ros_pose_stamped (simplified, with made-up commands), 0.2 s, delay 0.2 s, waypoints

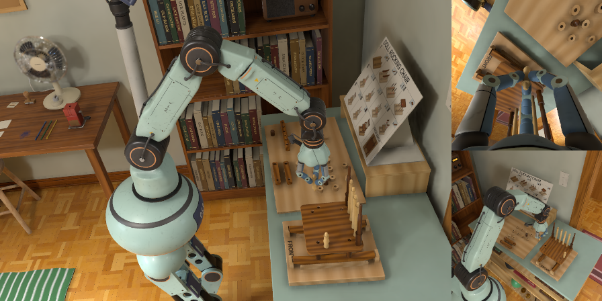R 493 -42 201, 0 2 -100, 98 18 1, 9, tips 0 -13 146, 10 6 146, -11 6 146. Base. Camera 379 -1042 1165, -11 77 -63, 99 2 -15
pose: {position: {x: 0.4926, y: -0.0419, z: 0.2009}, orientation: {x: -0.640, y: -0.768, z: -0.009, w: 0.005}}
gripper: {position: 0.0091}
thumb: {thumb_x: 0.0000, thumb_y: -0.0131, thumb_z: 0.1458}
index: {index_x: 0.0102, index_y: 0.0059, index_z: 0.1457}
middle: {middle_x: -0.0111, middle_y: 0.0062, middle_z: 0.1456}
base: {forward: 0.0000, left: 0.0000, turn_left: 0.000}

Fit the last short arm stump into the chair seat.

pose: {position: {x: 0.4955, y: -0.0912, z: 0.1960}, orientation: {x: -0.642, y: -0.767, z: -0.005, w: 0.003}}
gripper: {position: 0.0000}
thumb: {thumb_x: 0.0000, thumb_y: -0.0011, thumb_z: 0.1397}
index: {index_x: -0.0045, index_y: -0.0024, index_z: 0.1361}
middle: {middle_x: 0.0034, middle_y: -0.0016, middle_z: 0.1371}
base: {forward: -0.0002, left: 0.0003, turn_left: 0.000}
